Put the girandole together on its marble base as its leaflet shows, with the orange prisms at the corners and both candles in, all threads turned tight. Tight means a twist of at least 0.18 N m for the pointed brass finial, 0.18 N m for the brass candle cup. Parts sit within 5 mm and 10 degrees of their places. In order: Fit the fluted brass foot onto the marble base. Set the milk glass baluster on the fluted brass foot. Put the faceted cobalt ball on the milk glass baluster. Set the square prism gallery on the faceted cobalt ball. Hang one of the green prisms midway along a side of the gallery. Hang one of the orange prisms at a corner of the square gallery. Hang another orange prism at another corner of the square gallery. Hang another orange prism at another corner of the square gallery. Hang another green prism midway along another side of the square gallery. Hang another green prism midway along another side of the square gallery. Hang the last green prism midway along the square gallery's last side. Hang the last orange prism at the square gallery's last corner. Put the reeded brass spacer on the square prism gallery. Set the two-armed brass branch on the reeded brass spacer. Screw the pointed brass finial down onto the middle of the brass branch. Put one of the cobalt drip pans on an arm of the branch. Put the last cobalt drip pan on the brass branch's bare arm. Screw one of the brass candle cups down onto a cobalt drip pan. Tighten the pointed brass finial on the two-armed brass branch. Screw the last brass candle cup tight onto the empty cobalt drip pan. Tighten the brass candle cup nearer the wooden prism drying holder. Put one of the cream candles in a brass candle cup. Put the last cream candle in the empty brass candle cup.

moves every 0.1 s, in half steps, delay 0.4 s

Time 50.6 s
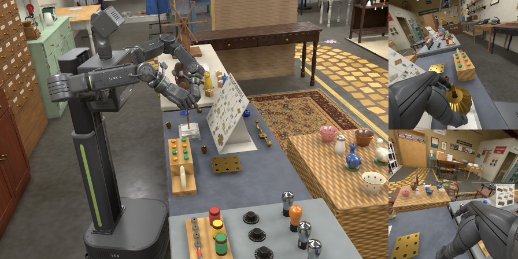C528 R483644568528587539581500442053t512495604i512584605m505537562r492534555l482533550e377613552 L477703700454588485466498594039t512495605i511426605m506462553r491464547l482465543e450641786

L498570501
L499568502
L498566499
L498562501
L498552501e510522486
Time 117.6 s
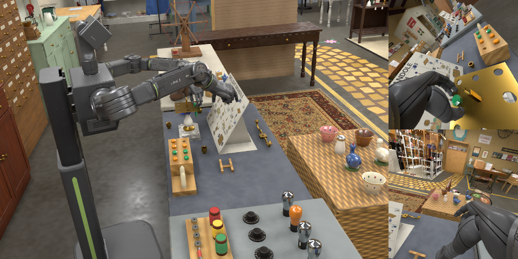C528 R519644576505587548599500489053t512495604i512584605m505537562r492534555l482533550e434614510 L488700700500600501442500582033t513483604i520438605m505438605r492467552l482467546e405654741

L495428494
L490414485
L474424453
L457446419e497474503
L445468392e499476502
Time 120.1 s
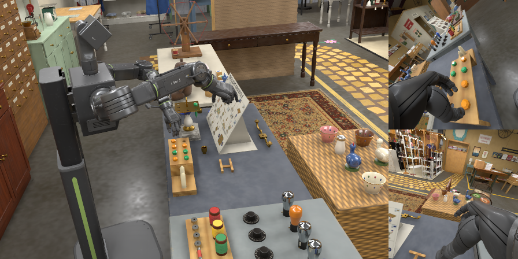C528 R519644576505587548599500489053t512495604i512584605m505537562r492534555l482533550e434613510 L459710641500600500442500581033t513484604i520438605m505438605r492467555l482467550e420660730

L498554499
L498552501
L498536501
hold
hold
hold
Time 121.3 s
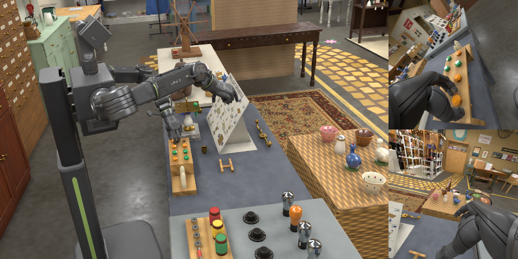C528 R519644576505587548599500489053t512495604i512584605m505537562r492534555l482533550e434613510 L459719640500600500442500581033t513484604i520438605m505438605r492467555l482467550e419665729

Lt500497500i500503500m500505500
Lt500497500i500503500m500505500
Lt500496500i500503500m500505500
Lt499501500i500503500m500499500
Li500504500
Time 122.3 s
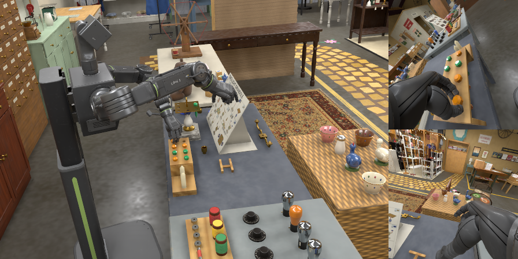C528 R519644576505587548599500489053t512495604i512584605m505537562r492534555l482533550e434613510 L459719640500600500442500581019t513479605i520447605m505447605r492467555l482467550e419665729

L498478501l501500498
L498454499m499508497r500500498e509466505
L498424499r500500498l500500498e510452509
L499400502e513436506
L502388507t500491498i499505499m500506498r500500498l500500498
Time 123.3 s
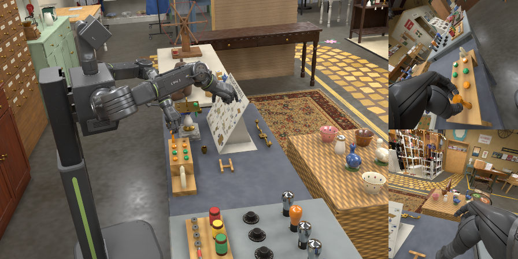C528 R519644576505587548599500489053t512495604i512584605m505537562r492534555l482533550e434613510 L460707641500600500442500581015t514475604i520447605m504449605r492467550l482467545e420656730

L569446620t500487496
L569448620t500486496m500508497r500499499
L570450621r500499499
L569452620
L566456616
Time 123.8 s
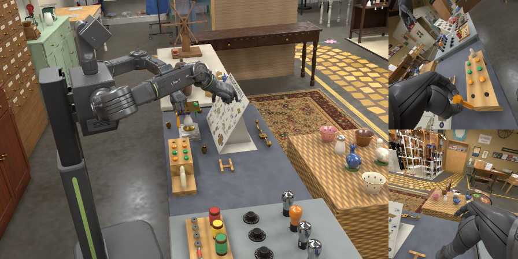C528 R519644576505587548599500489053t512495604i512584605m505537562r492534555l482533550e434613510 L468689655500600500442500581015t513476604i519447605m505449605r492466548l482466543e414647736

L559464605e504488499
L542490577e505494497
L526512547
L510522522
hold
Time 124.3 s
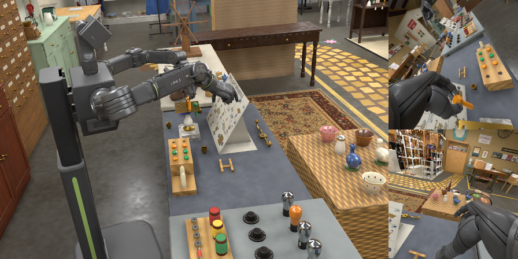C528 R519644576505587548599500489053t512495604i512584605m505537562r492534555l482533550e434613510 L481680677500600500442500582015t513476604i519447605m505449606r492465547l482465543e409645739

L499506504
hold
hold
hold
L498510499501500498500
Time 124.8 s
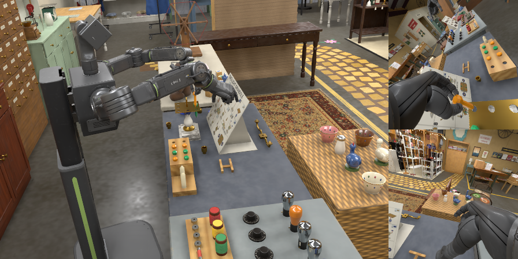C528 R519644576505587548599500489053t512495604i512584605m505537562r492534555l482533550e434613510 L488680689500600500442500582015t513476604i519447605m505449606r492465547l482465543e410645739

L499522498501500496500
L499534498
L498540499501500496500
L498548499
L498554501
L496562499
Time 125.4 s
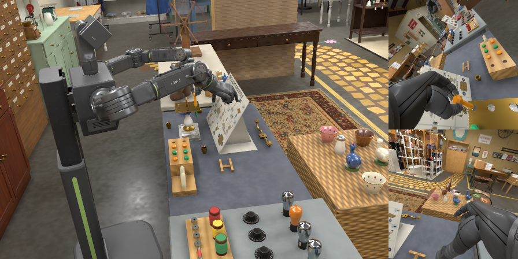C528 R519644576505587548599500489053t512495604i512584605m505537562r492534555l482533550e434613510 L489681689500600500442500581015t513476604i519447605m505449606r492465547l482465543e409645739

L498564501
L498556501
L498542501
L498526499
Lm500508496r499499500
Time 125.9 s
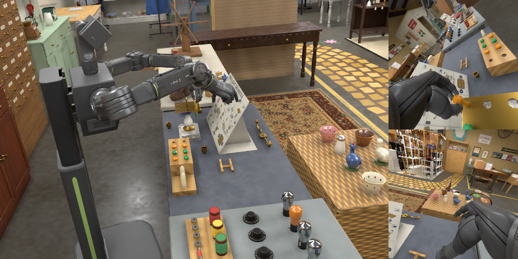C528 R519644576505587548599500489053t512495604i512584605m505537562r492534555l482533550e434613510 L489691689502600501442500581015t513476604i519447605m505449606r492465547l482465543e409650739

hold
hold
hold
Lt499490497i500504499m500506497
Lt500496499i500501500m500502499
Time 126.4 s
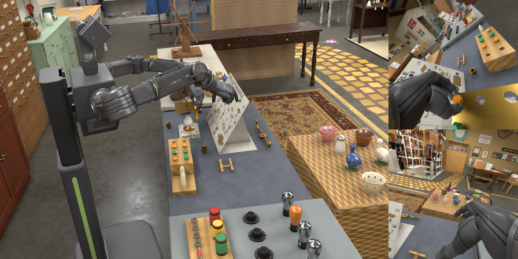C528 R519644576505587548599500489053t512495604i512584605m505537562r492534555l482533550e434613510 L489700689502600501442500582015t513476604i519447605m505449606r492464547l482465543e409654739

Lt500501500i500499500m500499500
L498500501t500501500i500499500m500499500
Lt500502500i500498500m500498500
Lt500502500i500497500m500498500
Lt500505500i500494500m500493500r500501501l500500501
Lt500505500i500494500m500491500r500500503
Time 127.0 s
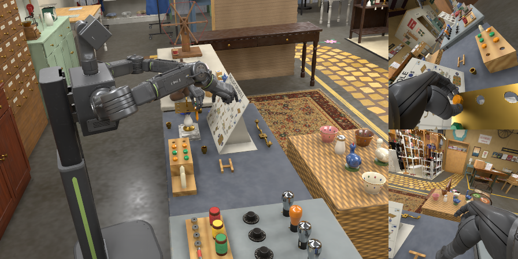C528 R519644576505587548599500489053t512495604i512584605m505537562r492534555l482533550e434613510 L489700689502600501442500581017t513477604i520446605m505448606r491464547l482465543e409654739

Lr500501504l500501503
Lr501503504l501503504
Lr500501505l501502505
Lr500501504
L496494501
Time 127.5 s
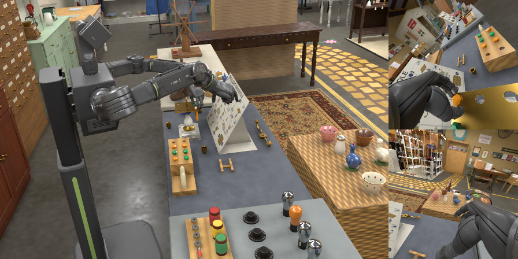C528 R519644576505587548599500489053t512495604i512584605m505537562r492534555l482533550e434613510 L489700689502600501442500581030t513482604i520439605m505440606r491464549l481465543e409654739

L496476499r500500502l500500501e502486501
L495460494r500500501l500500501e504476501
L489460466500496500500
L481472432499492502500
L471494400499488502500
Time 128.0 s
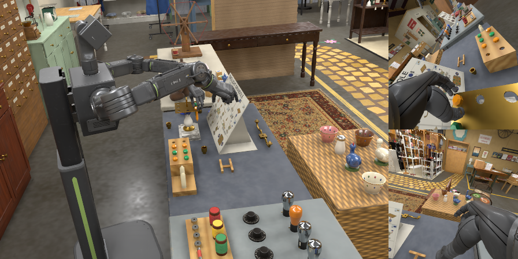C528 R519644576505587548599500489053t512495604i512584605m505537562r492534555l482533550e434613510 L489700689502600501442500581033t513483604i520438605m505438606r492466555l482468549e408654739

L466512382499486502500
L463524370498484501500
L462528368498484499500
L461530365498484499500e555512454
L461530365498484499500e560514447
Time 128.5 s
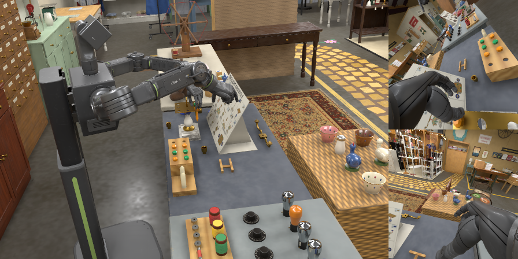C528 R519644576505587548599500489053t512495604i512584605m505537562r492534555l482533550e434613510 L486695678501600501438500579033t513483604i520438605m505438606r492466555l482468550e410650738

L462530368498484501500
L462530368498484501500
L464528375498484501500
L467528388498486499500
L476532420498490499500
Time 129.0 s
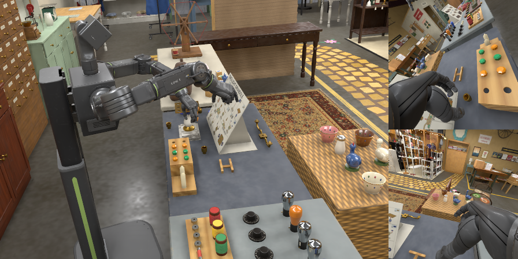C528 R519644576505587548599500489053t512495604i512584605m505537562r492534555l482533550e434613510 L479701652501600501430499571033t513483604i520438605m505438606r492466555l482468550e420652731

L483536453498494499500
L491528481498496499500
hold
hold
hold
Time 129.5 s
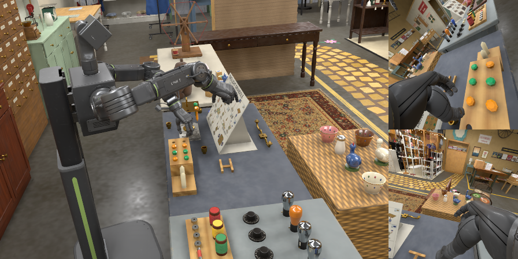C528 R519645576505587548599500489053t512495604i512584605m505537562r492534555l482533550e434613510 L474707630500600501424499565033t513483604i520438605m505438606r492466555l482468550e431658717

hold
L496520499
L496540499
L496554499
L498552499e496526493
L498536499
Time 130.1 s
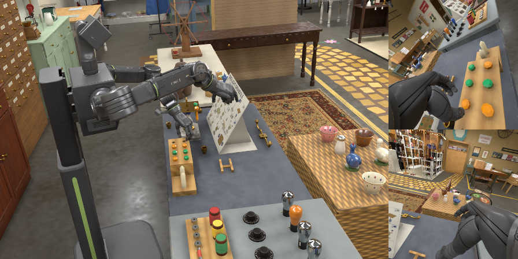C528 R519644576505587548599500489053t512495604i512584605m505537562r492534555l482533550e434613510 L473710628500600500423500564033t513483604i520438605m505438606r492466555l482468550e432662715

hold
hold
hold
L498500501
hold
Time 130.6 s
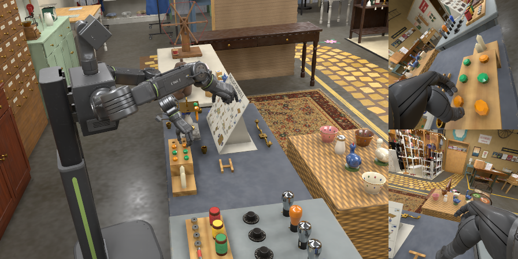C528 R519644576505587548599500489053t512495604i512584605m505537562r492534555l482533550e434613510 L473719628500600500423500564033t513483604i520438605m505438606r492466555l482468550e431666714

Lt500497500i500502500m500503500
Lt500495500i500504500m500506500
Li500504500
Lt500496500i500504500m500506499
Lt500496500i500504500m500506499
Lt500496500i500504500
Lt500496500i500504500m500504500
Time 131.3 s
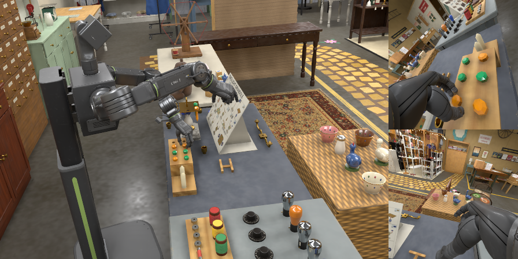C528 R519644576505587548599500489053t512495604i512584605m505537562r492534555l482533550e434613510 L473720628500600500423500564028t513481604i520440605m505440606r492466555l482468550e431667714

Lt500501500i500504500m500499500
Li500504500
Lt500495499i500501500m500502499
Lt501488497i500502499m500505498r500500498l500499499
Lt501489498i499502499l501500498
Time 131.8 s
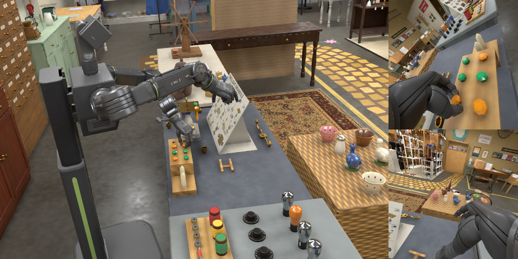C528 R519644576505587548599500489053t512495604i512584605m505537562r492534555l482533550e434613510 L473720628500600500423500564018t513477605i520446605m505447606r492466555l482468550e431667714

L498494501i499504498m500506498r500500497
L498476501t500491497i499505498l501499498
L498450501r500500498l501500498
L498422501t500490497r500500498
L498398501r500500498l500500498
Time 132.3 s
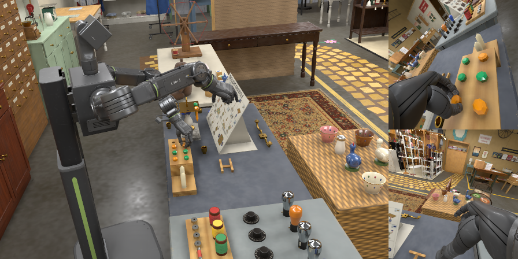C528 R519644576505587548599500489053t512495604i512584605m505537562r492534555l482533550e434613510 L473720628500600500423500564016t513475604i520448605m505446605r492466554l482467549e431667714

L498384501e513432506
L498378501t501489497m500506498r500500498l500500498e513422506
L499372510t501488497m500507498r500500498l500499498
L501372525t501486496i499505498m500508497
L506392562r500499499
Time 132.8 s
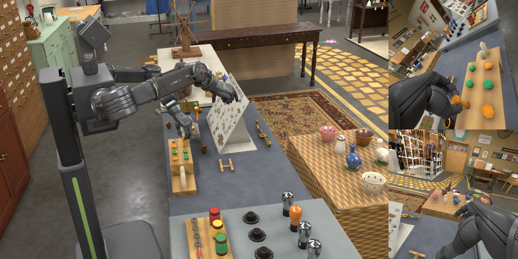C528 R519644576505587548599500489053t512495604i512584605m505537562r492534555l482533550e434613510 L473709628500600500423500563015t513476604i520448605m505447605r492467551l483467546e432661715

L512420600t501486496r500499499l500499499
L516448628
L520466644r500499499
L521478648
L523486649e419498570
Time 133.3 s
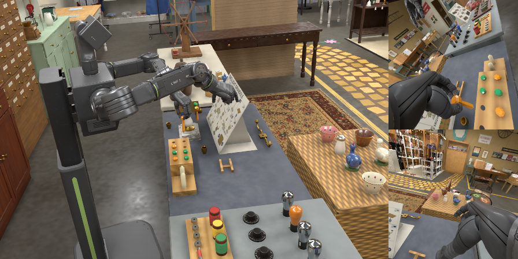C528 R519644576505587548599500489053t512495604i512584605m505537562r492534555l482533550e434613510 L474684633500600500423500564015t513475604i519448604m505447605r492466548l482466543e432647718

L522490651
L522490651r499499499
L521490652
L521490652
L522490651
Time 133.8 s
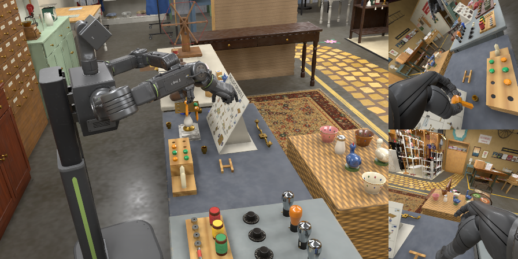C528 R519644576505587548599500489053t512495604i512584605m505537562r492534555l482533550e434613510 L479678661500600500423500564015t513475604i519448604m505447605r492465547l482465543e417645734

L521492648
L521494642e471496514
L518500628
L512516593
L506530558
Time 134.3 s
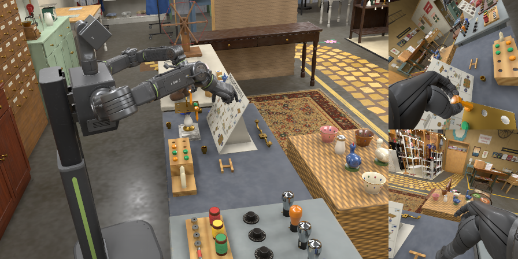C528 R519644576505587548599500489053t512495604i512584605m505537562r492534555l482533550e434614510 L483676691500600500423500564015t513475604i519448604m505447605r491464547l482465543e404645742

L500528527i500505499m499509496
Lt500488497i500504500m499508497
Lt500491498i500503500m500507497
hold
hold
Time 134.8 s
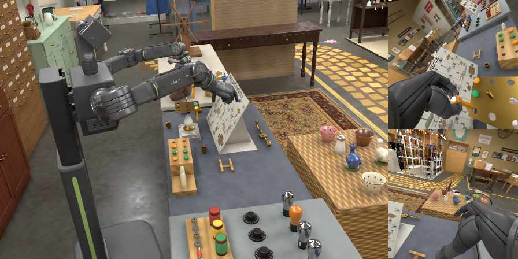C528 R519644576505587548599500489053t512495604i512584605m505537562r492534555l482533550e434613510 L486679711500600500423500564015t513475604i519448604m505447605r491464547l482465543e399646745

Lt500490497
hold
hold
L499498498
hold
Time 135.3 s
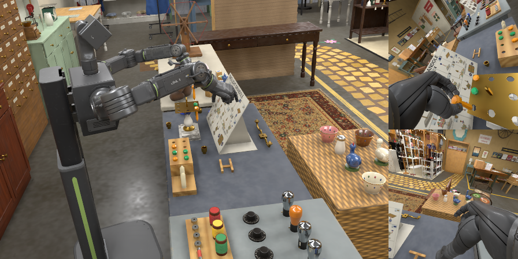C528 R519644576505587548599500489053t512495604i512584605m505537562r492534555l482533550e434613510 L486680712500600500423500564015t513476605i520448605m505447605r491464547l482465543e398647745

hold
hold
hold
L498512499501500498500
L499524498
L499536498
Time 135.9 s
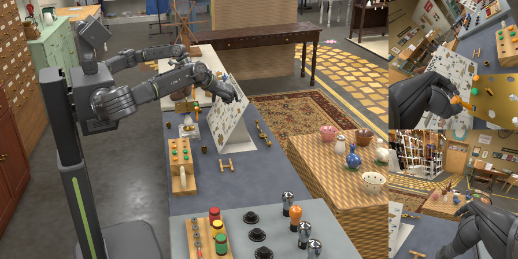C528 R519644576505587548599500489053t512495604i512584605m505537562r492534555l482533550e434613510 L487680712500600500423500564015t513476604i520448605m505447605r491464547l482465543e399647745

L496540499
L496548499
L496556499499500498500
L498562499
L498564501
L498556501
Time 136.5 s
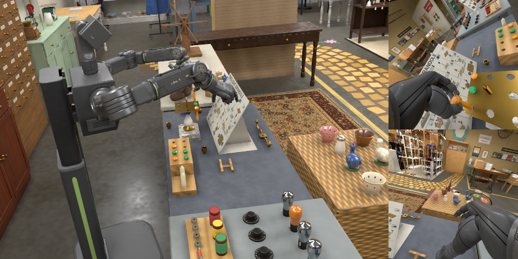C528 R519644576505587548599500489053t512495604i512584605m505537562r492534555l482533550e434613510 L487685712500600500423500564015t513476604i520448605m505447605r491464547l482465543e398649745

L498544499
L498526499
hold
hold
hold
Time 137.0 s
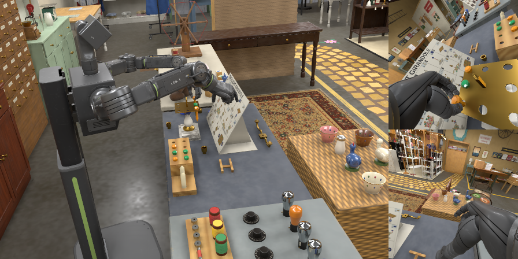C528 R519644576505587548599500489053t512495604i512584605m505537562r492534555l482533550e434613510 L487697712501600500423501564015t513476604i520448605m505447605r491464547l482465543e397654744

Lt501490498
hold
Lt501492498i500502499m499505497
Lt500497499i500501500m500502499
L498500499t499500500i500499500m500499500
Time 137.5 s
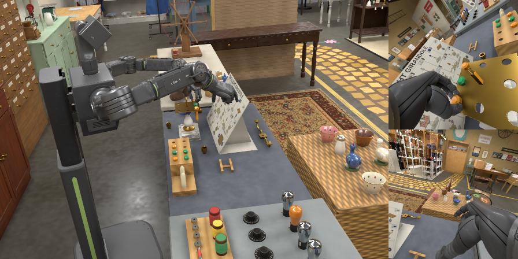C528 R519644576505587548599500489053t512495604i512584605m505537562r492534555l482533550e434613510 L487700712501600500423501564015t513476604i520448605m505447605r491464547l482465543e397656744

Lt499501500i500499500m501499501
Lt500502500i500498500m500498500
Lt500502500i500497500m500498500
Lt500505500i500493500m500494500r500501501l500500501
Lt500505500i500492500m500493500r501502503
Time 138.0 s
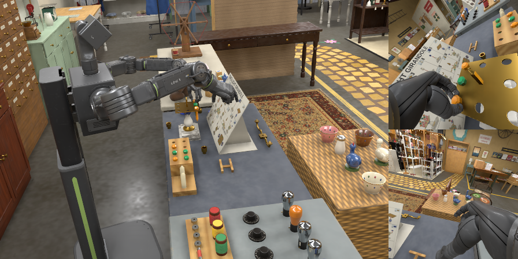C528 R519644576505587548599500489053t512495604i512584605m505537562r492534555l482533550e434613510 L487700712501600500423501564018t513477605i520448605m505446605r491464547l482465543e397656744

Lr500501505l500502504
Ll500501503
Lr500500502l501501505
Lr500500503
Ll501501503
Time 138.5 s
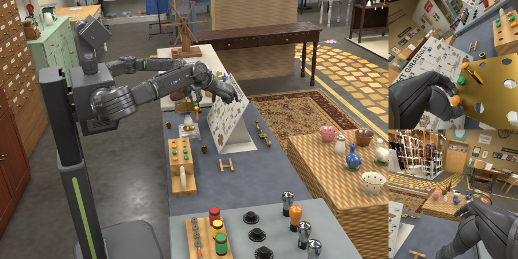C528 R519644576505587548599500489053t512495604i512584605m505537562r492534555l482533550e434613510 L487700712501600500423501564030t513482605i520440605m505439605r492466549l482465544e397656744

Ll500500501
L498494501r500500502l500500501
L498476501
L496454499
L495428494e508466502
L492412483500502500500
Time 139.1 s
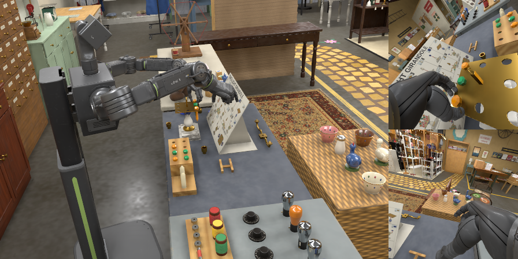C528 R519644576505587548599500489053t512495604i512584605m505537562r492534555l482533550e434613510 L487700712501600500423501564033t513483605i520438605m505438605r491466554l482467549e397656744

L482422449500504500500
L470444412499508502500
L462468382499510502500
L457484370499512502500
L454494365500512500500
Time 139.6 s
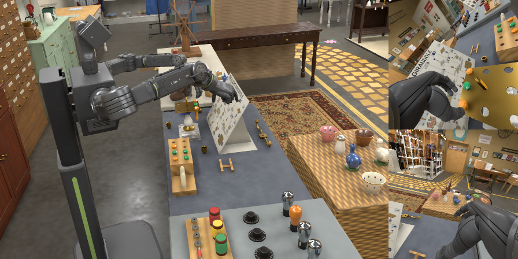C528 R519644576505587548599500489053t512495604i512584605m505537562r492534555l482533550e434613510 L486691711501600500423501564033t513483605i520438605m505438605r492466555l482467550e397652745

L455498364500514500500e539494482
L455498364500514500500
L455498364499514502500
L453500363498512501500
L454500365498512501500
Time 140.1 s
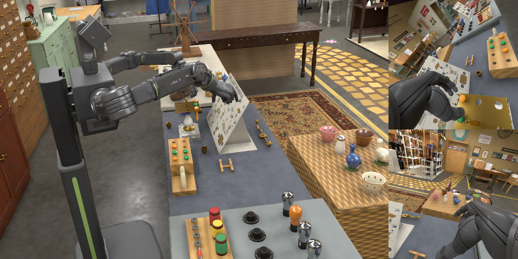C528 R519644576505587548599500489053t512495604i512584605m505537562r492534555l482533550e434613510 L481684693501600500426500568033t513483605i520438605m505438605r492466555l482467550e400649744

L454500365498512499500
L454504365500512500500
L454516367500512500500
L457534372498512499500e574512428
L460560388498510499500e560534432
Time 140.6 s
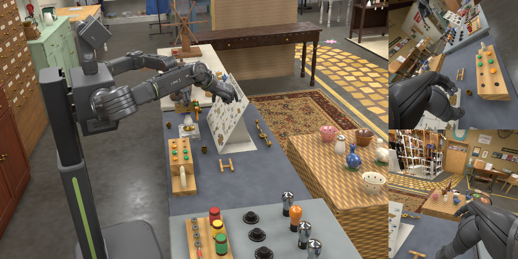C528 R519644576505587548599500489053t512495604i512584605m505537562r492534555l482533550e434613510 L472684662500600500433500574033t513483605i520438605m505438605r492466555l482467550e411648738

L467584407498508499500e548546437
L474600432498506499500e529562452
L482606455
L488592478
L491572489498502499500
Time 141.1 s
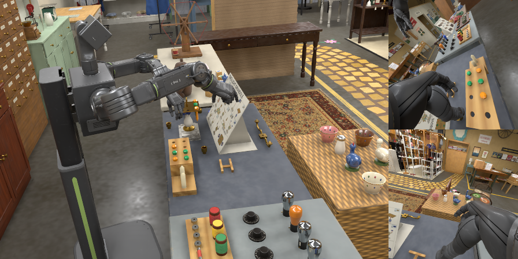C528 R519644576505587548599500489053t512495604i512584605m505537562r492534555l482533550e434613510 L465687639500600501439499579033t513483605i520438605m505438605r492466555l482467550e426650726

L495544496
hold
hold
hold
hold
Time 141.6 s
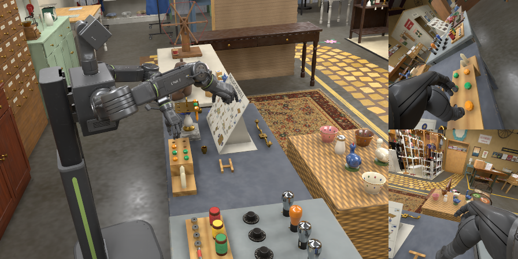C528 R519644576505587548599500489053t512495604i512584605m505537562r492534555l482533550e434613510 L461706627500600500441500581033t513483605i520438605m505438605r492466555l482467550e429662719

hold
hold
hold
L497498503
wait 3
L498520501
L498540501
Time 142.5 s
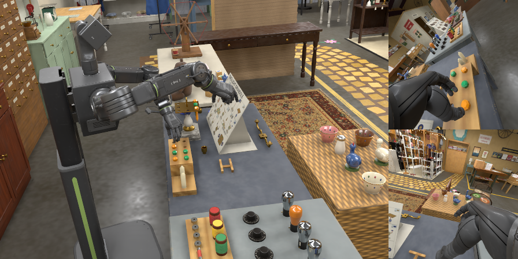C528 R519644576505587548599500489053t512495604i512584605m505537562r492534555l482533550e434613510 L461710627500600500442500581033t513483605i520438605m505438605r492466555l482467550e428664719

L498554501
L498552501
L498538501
hold
hold
hold
